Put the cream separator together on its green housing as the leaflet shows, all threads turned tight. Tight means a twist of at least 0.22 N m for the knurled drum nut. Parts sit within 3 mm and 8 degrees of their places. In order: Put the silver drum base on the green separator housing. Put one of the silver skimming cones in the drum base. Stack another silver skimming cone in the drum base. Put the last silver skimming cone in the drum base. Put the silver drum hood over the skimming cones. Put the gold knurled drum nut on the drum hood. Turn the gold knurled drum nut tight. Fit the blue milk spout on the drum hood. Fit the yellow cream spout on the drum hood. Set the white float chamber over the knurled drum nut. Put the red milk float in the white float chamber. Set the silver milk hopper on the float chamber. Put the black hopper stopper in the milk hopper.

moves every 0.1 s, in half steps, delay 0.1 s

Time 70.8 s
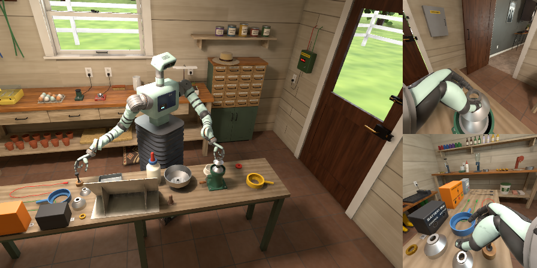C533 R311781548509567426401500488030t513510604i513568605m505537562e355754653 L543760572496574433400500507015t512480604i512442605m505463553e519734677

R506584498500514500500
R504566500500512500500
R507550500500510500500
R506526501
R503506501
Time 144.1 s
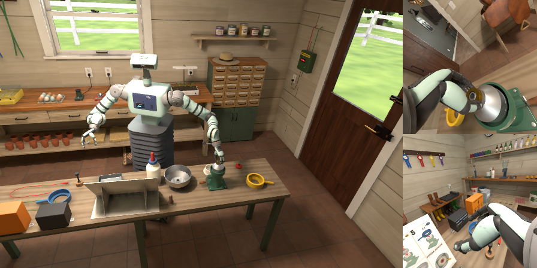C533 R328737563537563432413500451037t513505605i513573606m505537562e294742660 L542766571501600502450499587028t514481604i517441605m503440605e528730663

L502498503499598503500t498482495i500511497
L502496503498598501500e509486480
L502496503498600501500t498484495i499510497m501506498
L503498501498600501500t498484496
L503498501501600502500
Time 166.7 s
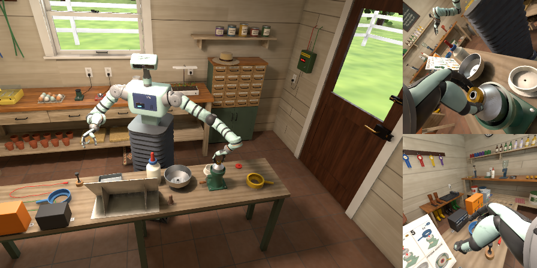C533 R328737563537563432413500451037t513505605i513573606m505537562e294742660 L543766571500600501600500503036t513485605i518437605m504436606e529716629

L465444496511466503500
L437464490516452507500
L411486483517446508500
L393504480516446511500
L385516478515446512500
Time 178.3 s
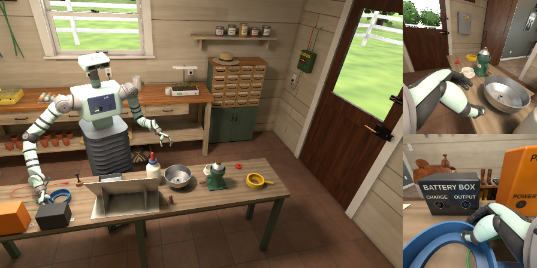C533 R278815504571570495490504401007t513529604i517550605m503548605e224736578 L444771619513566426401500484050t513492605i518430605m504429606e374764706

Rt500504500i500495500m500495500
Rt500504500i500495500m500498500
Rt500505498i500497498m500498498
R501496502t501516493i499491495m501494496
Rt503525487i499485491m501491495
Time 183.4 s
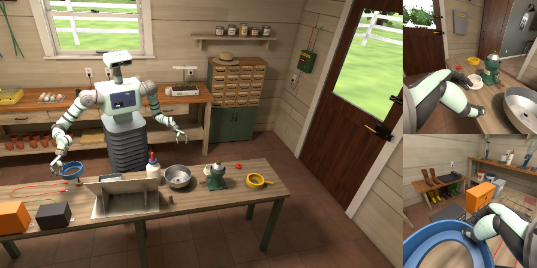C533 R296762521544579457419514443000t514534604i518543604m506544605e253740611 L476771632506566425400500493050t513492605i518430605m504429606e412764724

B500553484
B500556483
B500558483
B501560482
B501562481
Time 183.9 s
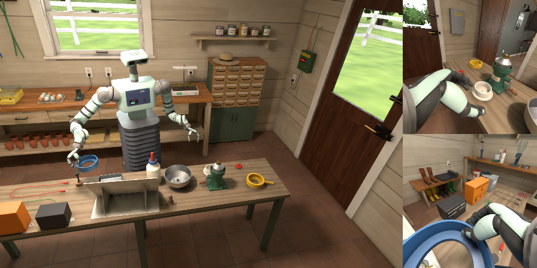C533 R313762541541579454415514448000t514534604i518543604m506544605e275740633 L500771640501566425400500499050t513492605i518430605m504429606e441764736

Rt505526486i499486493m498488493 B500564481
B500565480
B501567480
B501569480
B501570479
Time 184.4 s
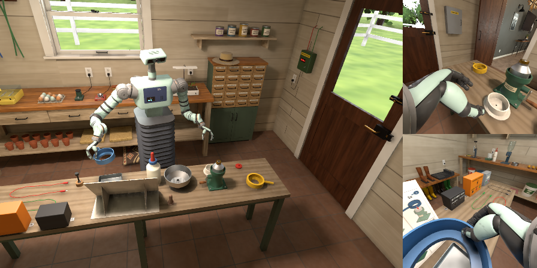C533 R337762565537579451411514456000t514534604i515543604m505543605e310740662 L531771647495566425400500508050t513492605i518430605m504429606e484764749

B501571478
B500572478
B500573478
B501574478
B501574478
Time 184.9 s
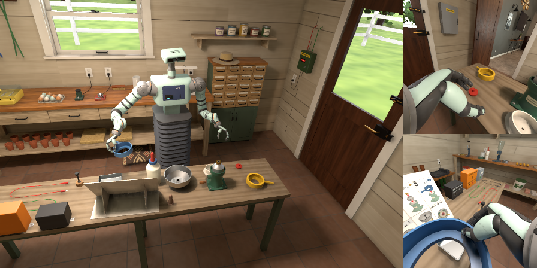C533 R359762584533579448408514463000t514534604i515543604m505543605e336740681 L559771652489566426401500515050t513492605i518430605m504429606e516764756

B501574478
B501574478
B501575477
B501575477
B501574478
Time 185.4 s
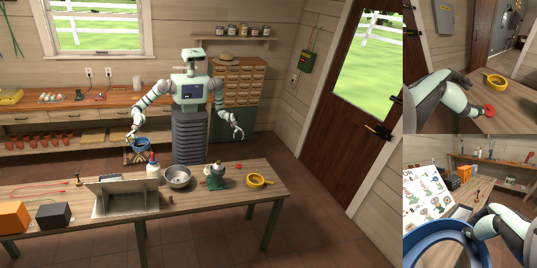C533 R387762604528579446405514471000t514534604i515543604m505543605e373740703 L592771654482566427403500524050t513492605i518430605m504429606e558764762

B500574478
B500573478
Rt504527485i501485492 B501572478
B501572478
B501570479
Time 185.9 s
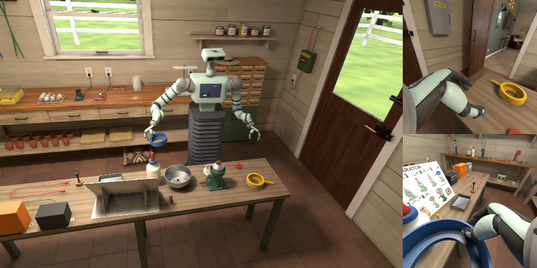C533 R419762624523579443403514480000t514534604i517543604m506543605e418740725 L628771654475566429406500533050t513492605i518430605m504429606e609764764

Ri500486493 B501569480
B500567480
B500566480
B501565481
B501563481
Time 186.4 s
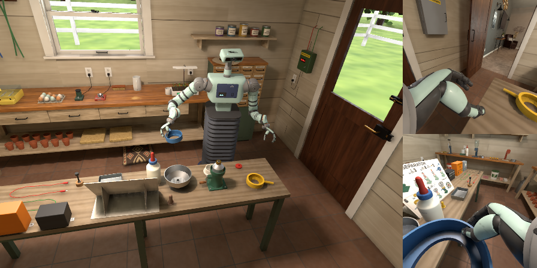C533 R445762636519579442402514487000t514534604i516543604m506543605e447740736 L655771651470566431408500540050t513492605i518430605m504429606e640764763

B500560481
B500558482
B500556484
B500554484
B501551484
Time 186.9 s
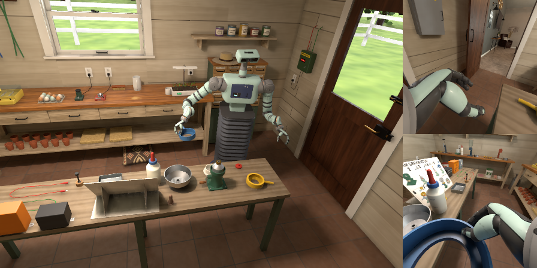C533 R472762647514579441401514494000t514534604i516543604m506543605e486740747 L683771647465566433411500546050t513492605i518430605m504429606e680764758

B501548485
B500546487
B500544487
B500541488
B500537489
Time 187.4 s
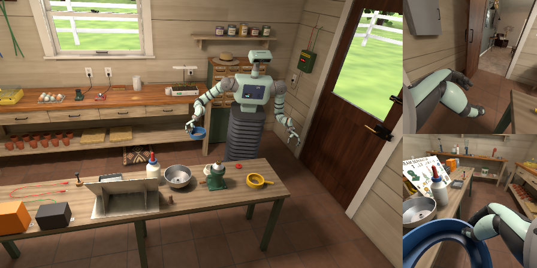C533 R491762653511579440401514499000t514534604i516543604m506543605e506740752 L701772642462566435414500551050t513492605i518430605m504429606e701764754

B500534490
B500531491
B500528491
B500524492
B500521494
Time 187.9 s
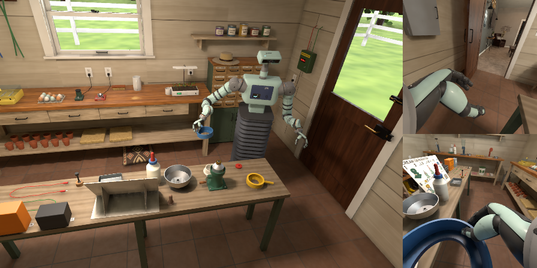C533 R505762657509579440401514503000t514534604i516543604m506543605e525740755 L715772638460566437416500554050t513492605i518430605m504429606e719764750

B500518495
B500515495
B500511496
B500507498
B500504499
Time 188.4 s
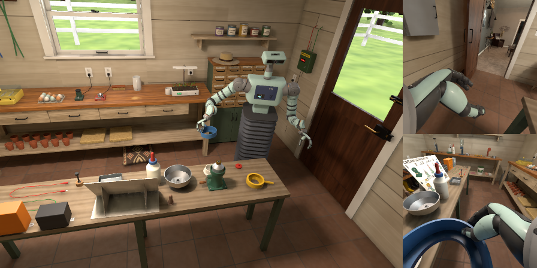C533 R511761658508579440401513504000t514534604i516543604m506543605e534740757 L721772636459566437417500555050t513492605i518430605m504429606e729764748

B500503499
B502507498
B505515496
B508523493
B512531490
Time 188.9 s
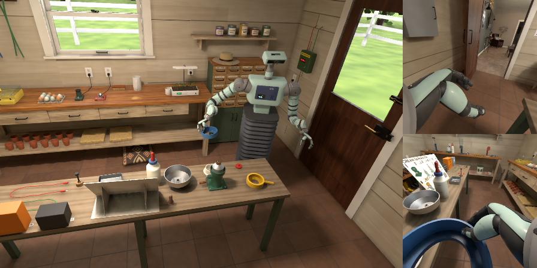C533 R514762659508579439401514505000t514534604i516543604m506543605e539740756 L724771634458566437417501556050t513492605i518430605m504429606e733764746

R511492495 B514538487
B516545485
B519550484
B521555482
B522559481
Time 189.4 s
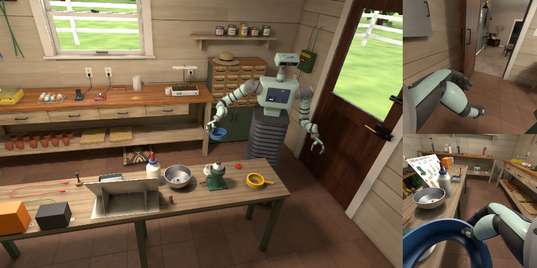C533 R533761654504579439402514511000t514534604i516543604m506543605e560740751 L741771618455566440420500560050t513492605i518430605m504429606e754764731

B523562480
B524563479
B524564479
B523563480
B523561480
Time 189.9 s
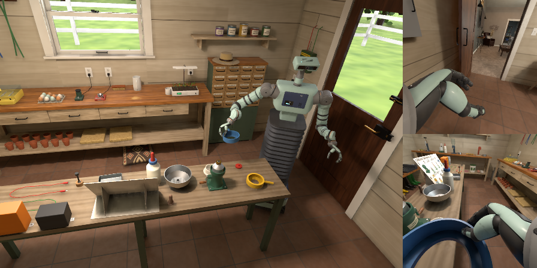C533 R559761646499579439403514519000t514534604i516543604m506543605e593740741 L763772594450566444425500567050t513492605i518430605m504429606e784764706

B522559481
B520555483
B518550484
B516544485
B514537488
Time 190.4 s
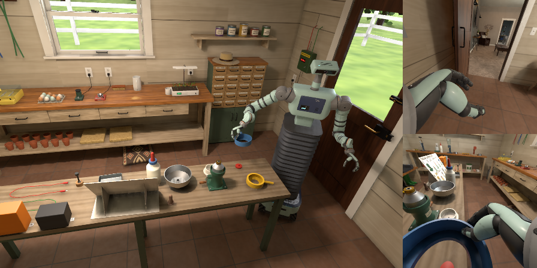C533 R581761637495579439404513525000t514534604i516543604m506543605e622740730 L782772571446566448430500572050t513492605i518430605m504429606e811764681

B511530491
B508522493
B505514495
B503506498
B506503498
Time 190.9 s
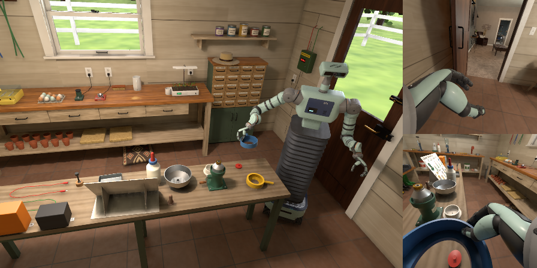C533 R590761633493579440405513528000t514534604i516543604m506543605e636740724 L789772561445566449432500574050t513492605i518430605m504429606e822764668

B515505494
B527508490
B539512487
B548515484
B554516482
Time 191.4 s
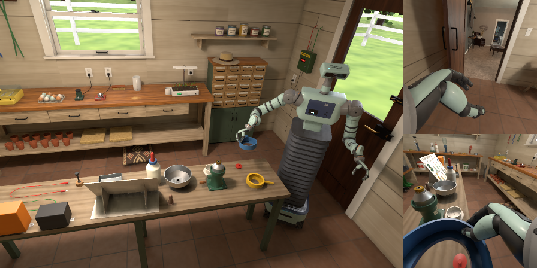C533 R587761625491579439406514531000t514534604i516543604m506543605e637740714 L783771547443566451435501576050t513492605i518430605m504429606e822764654

B558517480
B559518480
B558518480
B554516482
B548514484
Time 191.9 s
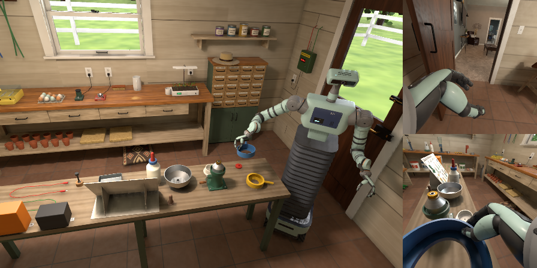C533 R580762603487579441409514538000t514534604i516543604m506543605e636740690 L769772510440566455441500581050t513492605i518430605m504429606e816764616

B539512487
B528509490
B516505494
hold
hold
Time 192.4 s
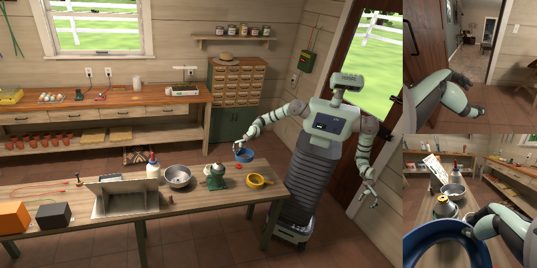C533 R576762592485579441410514542000t514534604i516543604m506543605e636740676 L762772492438566458444500583050t513492605i518430605m504429606e812764594

hold
hold
hold
Rt503527484i500485492
hold
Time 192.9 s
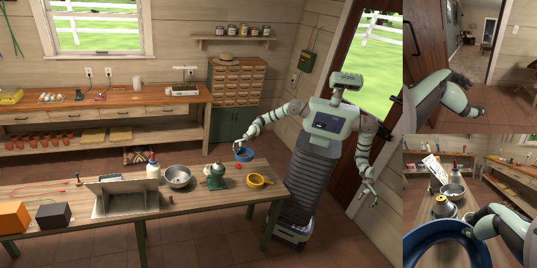C533 R576762593485579441410514542000t514534604i516543604m506543605e635740675 L762771493438566458444500583050t513492605i518430605m504429606e812764593

hold
Rt503527485i499487494
hold
R492492498500504500500
R467484492501510502500
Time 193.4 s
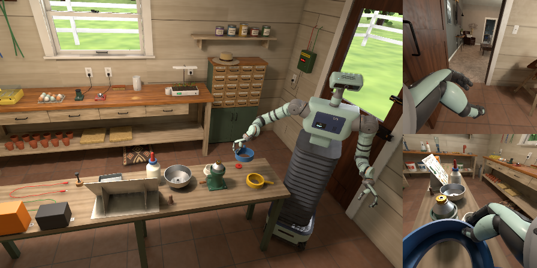C533 R576761594484579441410514542000t514534603i518543605m506543605e635740675 L762771493438566458444500583050t513492605i518430605m504429606e812764593

R442478487502518503500
R423472482505524504500
R412468480505528504500
R406466479504532507500
R406470479504534507500e462466410
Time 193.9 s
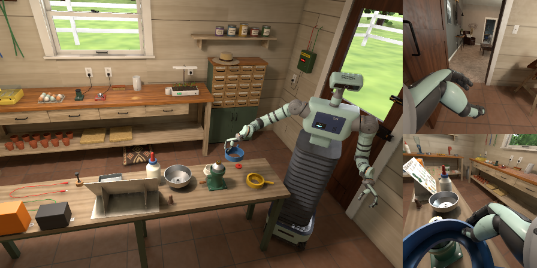C533 R555756589471580448421510560000t514534603i518543605m506543605e628738661 L762771493438566458444500583050t513492605i518430605m504429606e812764593

R413478482504534507500e467460410
R427494485504530507500e478464420
R456522490503522505500
R480540498502514503500
R496544500t504527485
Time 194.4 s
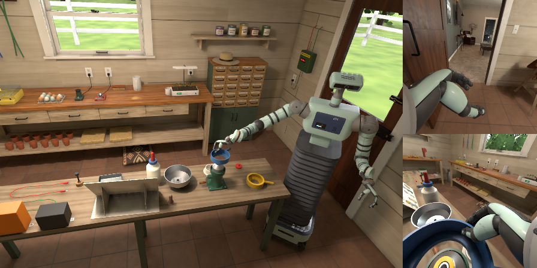C533 R536757585456581461438504579000t514534603i518543605m506543605e621729639 L762772493438566458444500583050t513492605i518430605m504429606e812764593

R504536502
R504516502
hold
hold
hold
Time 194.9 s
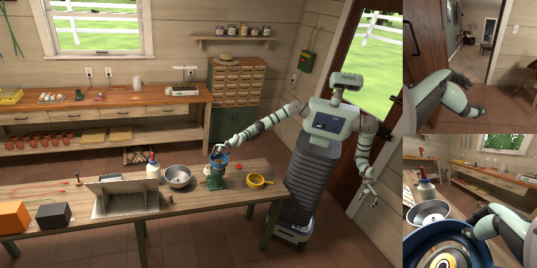C533 R535764586455581462439504579000t514534603i518543605m506543605e622730637 L762771493438566458444500583050t513492605i518430605m504429606e812764593

hold
hold
R504494502
hold
hold
R504496500505502504500
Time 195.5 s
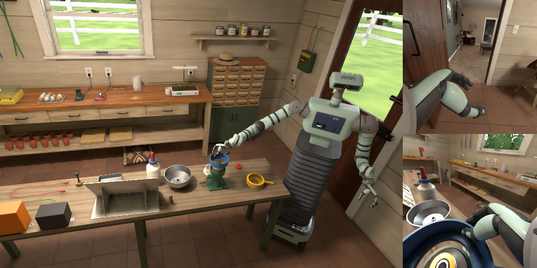C533 R535764586455581462439504579000t514534603i518543605m506543605e622731637 L762771493438566458444500583050t513492605i518430605m504429606e812764593

R503500498511502507500
R503508498511502507500
R505514497509502506500
R504518500
R504520502
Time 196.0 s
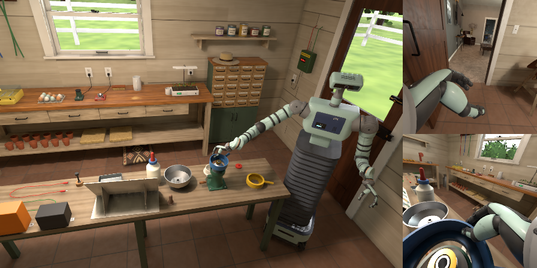C533 R535767585450581469441494580000t514534603i518543605m506543605e623731634 L762771493438566458444500583050t513492605i518430605m504429606e812764593

R504520502
R503516501t505527485
R503514501
R503512501
R501510502
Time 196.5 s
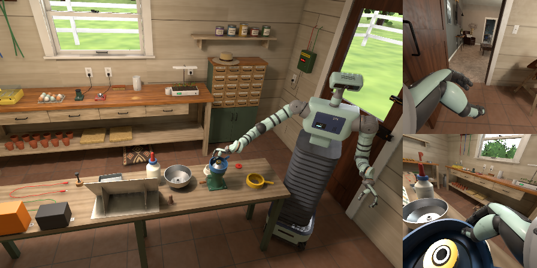C533 R536773585450581469441494580000t514534603i518543605m506543605e624732633 L762771493438566458444500583050t513492605i518430605m504429606e812764593

R503508501
R504504500
R506502498
R503506501493500497500
R500510504489500493500
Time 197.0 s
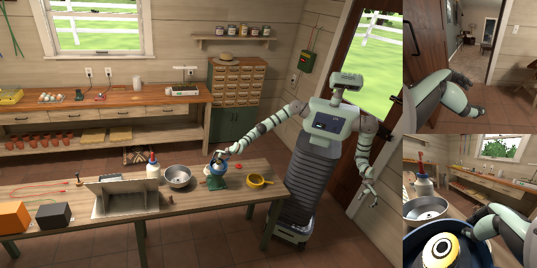C533 R536776585450581469441494580000t514534603i518543605m506543605e624733632 L762771493438566458444500583050t513492605i518430605m504429606e812764593

R499508506489500493500
R500504504491500496500
R502498503
R502496503499500498500
hold
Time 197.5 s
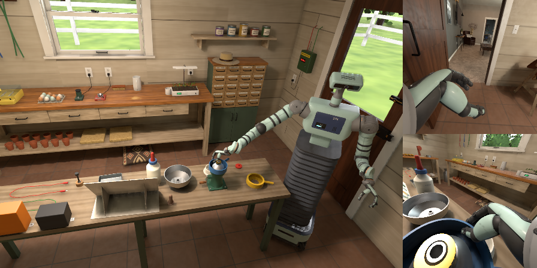C533 R535779586453580462441503580000t515534603i518543605m506543605e624733633 L762771493438566458444500583050t513492605i518430605m504429606e812764593

hold
Rt503521490i499490496m499491495
R503494501t501508498i500497499m499497499
Rt500499500i500501500m499500500
Rm499501500
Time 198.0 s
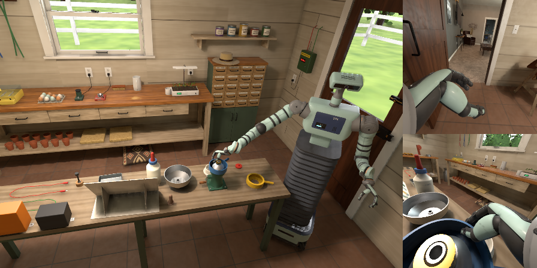C533 R535779586454580463441503580000t515533604i519544605m506543605e624733633 L762771493438566458444500583050t513492605i518430605m504429606e812764593

Rt500499499i500502499m500502499
R503490501t500499500i500502500m501503500
R503462501t500495500i500506500m501507500
R508434502500498500500t499494500i499506500m499506500e490492525
R542438502502494503500t499496500i499505500m499505500
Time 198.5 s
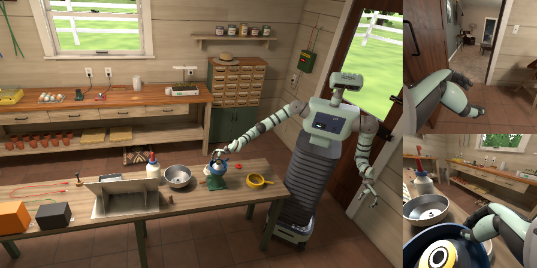C533 R536773586454580462441503580007t515529604i519549605m506549605e624733634 L762771493438566458444500583050t513492605i518430605m504429606e812764593

R576458504502488506500t499498500m498502500
R600486505502486506500i500501501
R612512505503488505500t499500501e555564550
R615526503503488505500m499501500e576576535
R614532504503488505500t499500500e581568532
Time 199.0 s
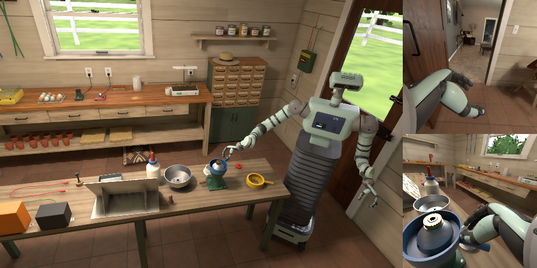C533 R559768586454579459432498573014t513526604i518552606m504552605e631743649 L762771493438566458444500583050t513492605i518430605m504429606e812764593

R612536505502490506500e585560529
R611540503502490506500e583550530
R609548505503488505500e587544530
R605552505503488505500e582534533
R593560505502488506500e572524532
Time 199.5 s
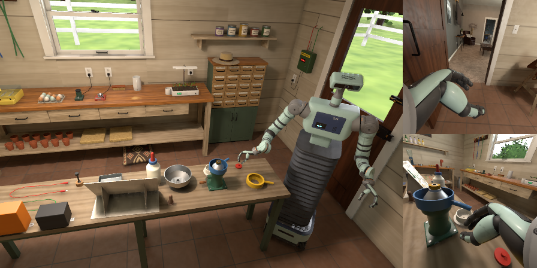C533 R589780587454577456425493565014t513526604i518552606m503553605e654759658 L762771493438566458444500583050t513492605i518430605m504429606e812764593

R578564503502488506500e563516529
R560564502502490506500e549510521
R542562502502490503500e539508513
R523556502501492502500e524504508
R513546501499494503500e515502502
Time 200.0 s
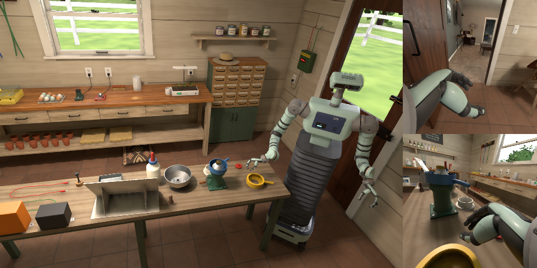C533 R606797588455576453419488557014t513526604i518552606m503553605e670763664 L762772493438566458444500583050t513492605i518430605m504429606e812764593

R506526501
hold
R501498502
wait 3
R498498501
R497498499
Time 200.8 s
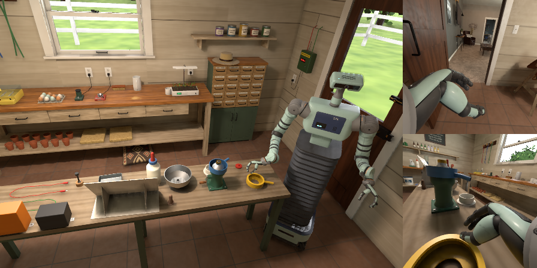C533 R607802588455575452418487556014t513526604i518552606m503553605e672763665 L762771493438566458444500583050t513492605i518430605m504429606e812764593

hold
hold
hold
R496514498t500494500i500506499m500506500
R493530493t500493500i500507499m500507500e503504482
R493532493502500499500i500506500e511508476
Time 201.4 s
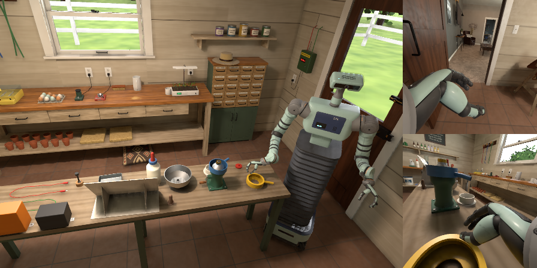C533 R606804588455575452418487556016t512525604i518553605m503554605e672763664 L762771493438566458444500583050t513492605i518430605m504429606e812764593

R494530494
R495528496
R498524497e507502484
R498520497e511504484
R499514498e509504487
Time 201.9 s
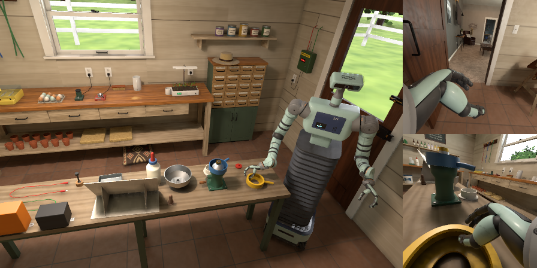C533 R605813586455576452418487556028t512519604i518559605m503560605e673765659 L762771493438566458444500583050t513492605i518430605m504429606e812764593

R500508500
hold
hold
hold
Rt500505500i500495500m500496500
hold
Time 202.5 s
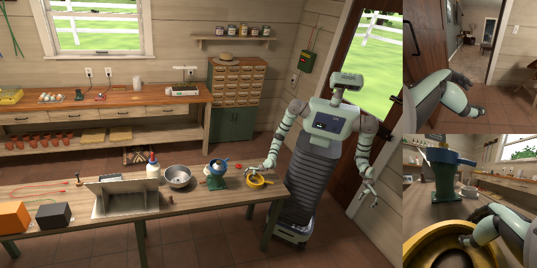C533 R604816586455576452418487556027t512520604i518559605m503560605e674765657 L762771493438566458444500583050t513492605i518430605m504429606e812764593

Ri500495500m500496500
Rt500503500i500495500m500496500
Rt500503500i500495500m500496500
Rt500503500i500495500m500496500
Rt500503500i500494500m500495500
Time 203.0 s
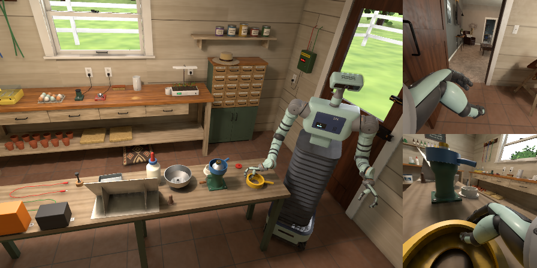C533 R604816586455576452418487556014t513526604i518551606m503553605e674765657 L762771493438566458444500583050t513492605i518430605m504429606e812764593

Rt500504500i500494500m500496500
Ri500494500m500495500
Rt500504500i500498499m500495500
Rt500504500m500495500
Rt500504500m500495500
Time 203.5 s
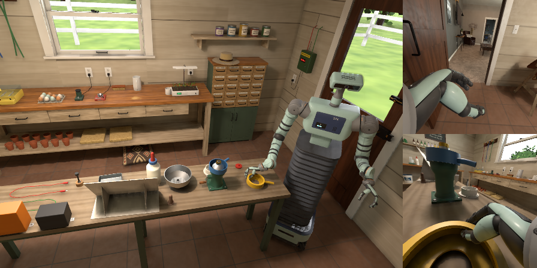C533 R604816586455576452418487556002t513531604i518545605m503545605e674765657 L762771493438566458444500583050t513492605i518430605m504429606e812764593

R502482499500498500500t500504499i499496499m500499499
R503456498500494500500t502514494i499488495m500497497
R512434493500488500500t503523488i498482492m501493495
R525420484500478500500t504525487i498481491m501490495e497494533
R536412478500472500500i497484492m501489494e492492536
